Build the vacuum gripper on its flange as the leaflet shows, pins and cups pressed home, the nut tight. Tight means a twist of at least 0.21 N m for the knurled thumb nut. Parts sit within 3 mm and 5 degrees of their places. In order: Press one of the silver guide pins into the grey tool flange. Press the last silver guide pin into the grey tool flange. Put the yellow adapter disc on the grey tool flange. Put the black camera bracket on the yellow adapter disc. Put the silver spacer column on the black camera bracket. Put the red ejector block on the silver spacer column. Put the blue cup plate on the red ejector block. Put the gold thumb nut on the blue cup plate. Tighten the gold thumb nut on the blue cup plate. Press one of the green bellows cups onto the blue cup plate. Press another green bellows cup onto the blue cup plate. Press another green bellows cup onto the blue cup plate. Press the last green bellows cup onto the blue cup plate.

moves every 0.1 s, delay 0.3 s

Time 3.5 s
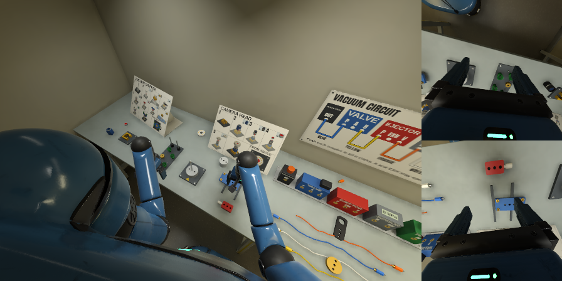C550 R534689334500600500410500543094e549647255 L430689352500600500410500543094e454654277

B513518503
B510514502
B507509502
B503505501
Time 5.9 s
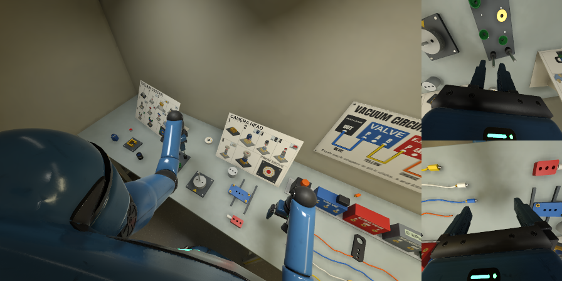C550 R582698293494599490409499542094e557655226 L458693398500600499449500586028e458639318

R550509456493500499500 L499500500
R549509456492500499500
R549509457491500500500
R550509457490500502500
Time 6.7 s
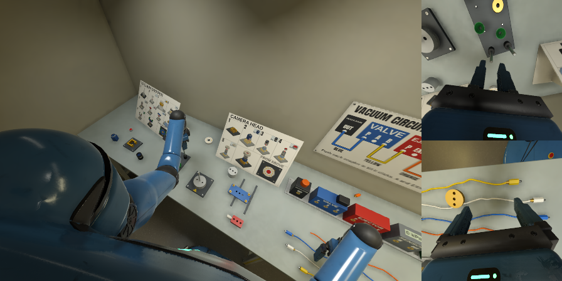C550 R625706256491594469408504540094e565654228 L459694400500600500451500587028e458638320

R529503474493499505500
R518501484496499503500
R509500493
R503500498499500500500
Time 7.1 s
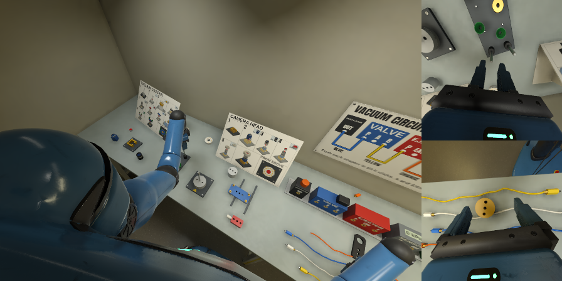C550 R641709241482588457408500540094e579651232 L459694400500600500451500587028e458638320

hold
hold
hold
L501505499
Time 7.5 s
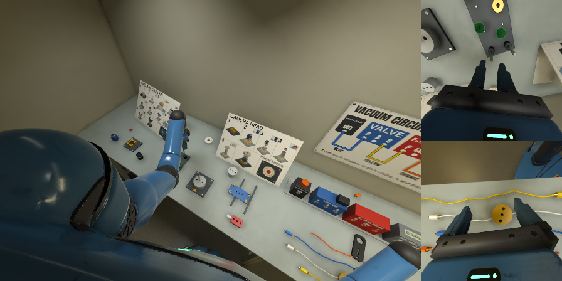C550 R643709239480587456408500540094e582650232 L459694400500600500451500587028e458638320

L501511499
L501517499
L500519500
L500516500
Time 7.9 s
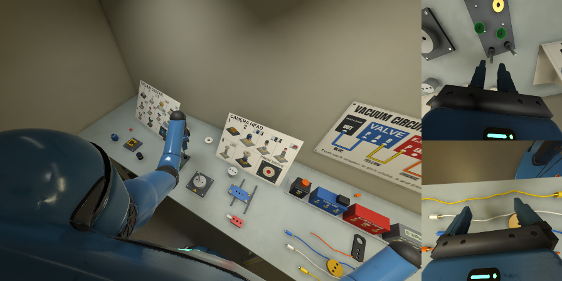C550 R643709239481587456408500539094e582650232 L459697400500600500451500587028e458638320

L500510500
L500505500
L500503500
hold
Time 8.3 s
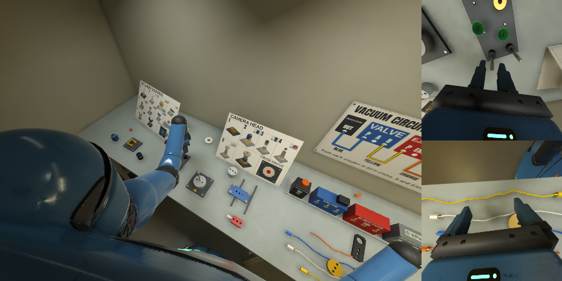C550 R643709239481587455408500539094e582650232 L459703399500600500451500587028e458638320

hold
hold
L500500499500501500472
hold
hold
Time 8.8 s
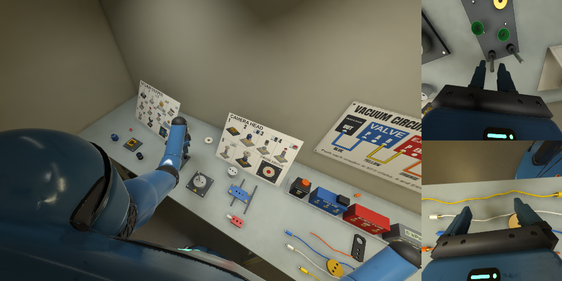C550 R643709239481587456408500539094e582650232 L459705400500600500451500587028e458638320

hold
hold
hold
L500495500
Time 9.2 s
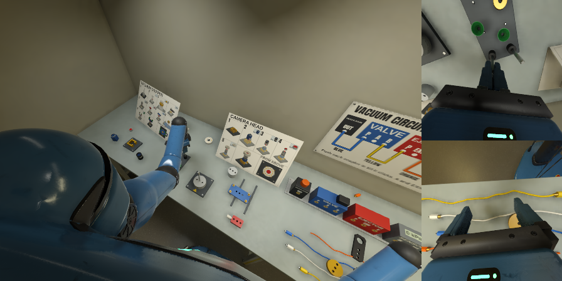C550 R643709239481587456408500539094e582650232 L459705399500600500451500587007e458638320

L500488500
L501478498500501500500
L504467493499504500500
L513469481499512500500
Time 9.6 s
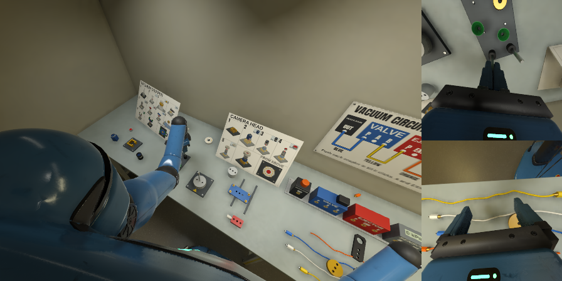C550 R643709239481587455408500539094e582650232 L459703399500600500451500587007e458638319

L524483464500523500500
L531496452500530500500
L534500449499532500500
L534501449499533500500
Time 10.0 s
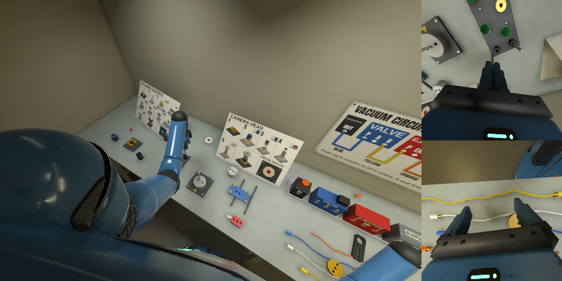C550 R643709239481587455408500539094e582650232 L463691394500600501463499593007e459640316

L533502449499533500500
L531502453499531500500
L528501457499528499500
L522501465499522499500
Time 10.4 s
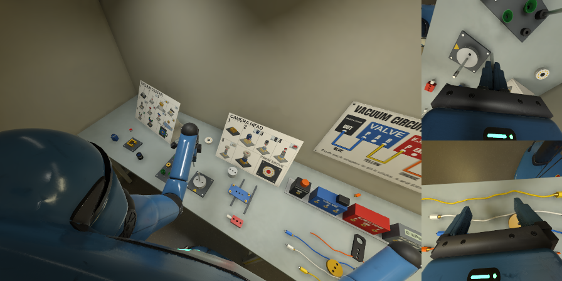C550 R643709239481587455408500539094e582650233 L478691372499600501511499599007e463650297

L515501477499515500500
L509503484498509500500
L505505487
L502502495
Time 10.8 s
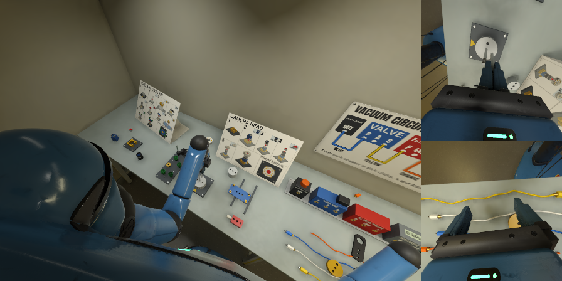C550 R643709238481587455408500539094e582650232 L489691356500600502549499587007e463653282

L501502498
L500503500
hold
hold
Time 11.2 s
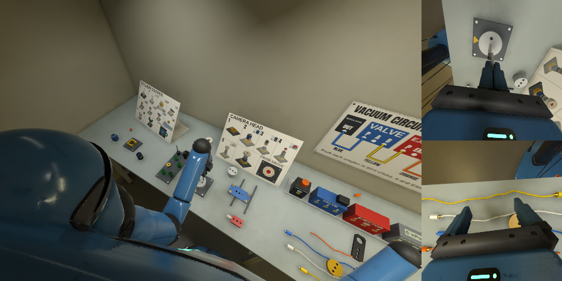C550 R643710239481588456408500539094e582650233 L490693353500600500551500586007e462654282

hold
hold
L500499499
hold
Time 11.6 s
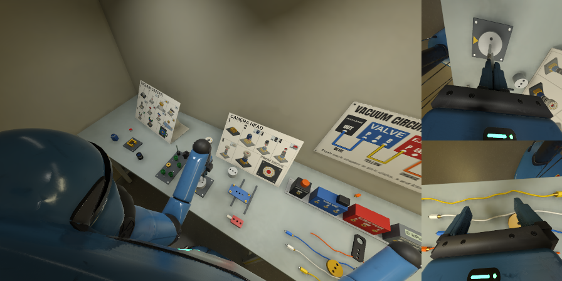C550 R643709239481587455408500539094e582650232 L491693353500600500551500586007e463654280

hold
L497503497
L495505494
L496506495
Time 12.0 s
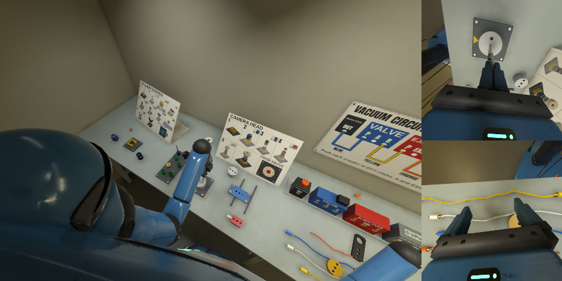C550 R643709239481587456408500539094e582650233 L490693353500600500551500586007e462654281

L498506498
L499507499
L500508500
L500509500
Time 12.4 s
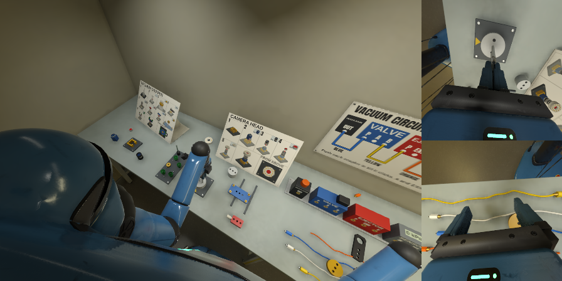C550 R643709239481587455408500539094e582650232 L489696351500600500551500586007e462654278

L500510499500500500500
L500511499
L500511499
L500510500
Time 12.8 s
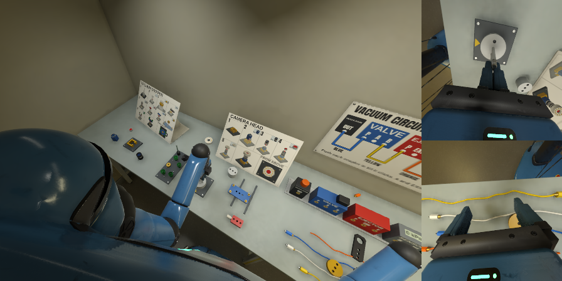C550 R643709239481587456408500539094e582650233 L489699352500600500551500586007e461654278

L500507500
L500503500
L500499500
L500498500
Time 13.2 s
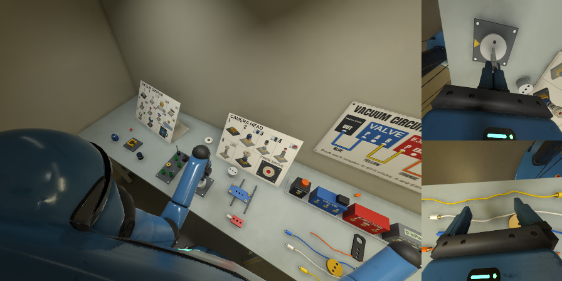C550 R643710239481588456408500539094e582650233 L489700352499600501551499586007e461654278

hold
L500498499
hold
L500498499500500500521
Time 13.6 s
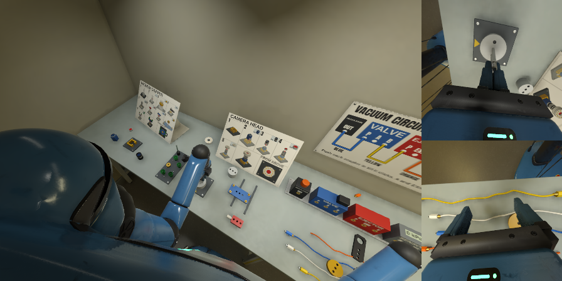C550 R643709239481587455408500539094e582650232 L489700351500600500551500586007e461654277

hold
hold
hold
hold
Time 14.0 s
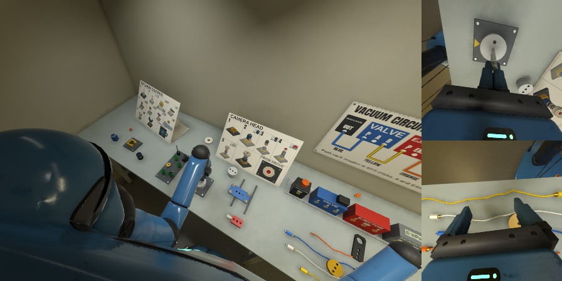C550 R643709239481587455408500539094e582650232 L489700351500600501551500586007e461654277

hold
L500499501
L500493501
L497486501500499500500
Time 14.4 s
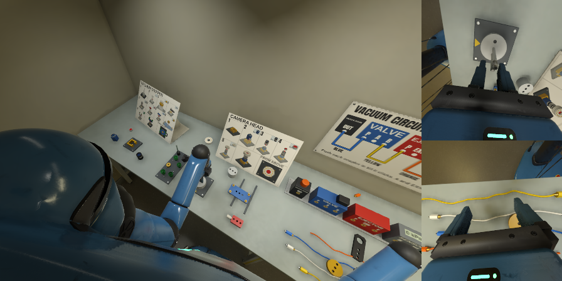C550 R643709239481587456408500539094e582650233 L489700351500600501551500586028e461654277

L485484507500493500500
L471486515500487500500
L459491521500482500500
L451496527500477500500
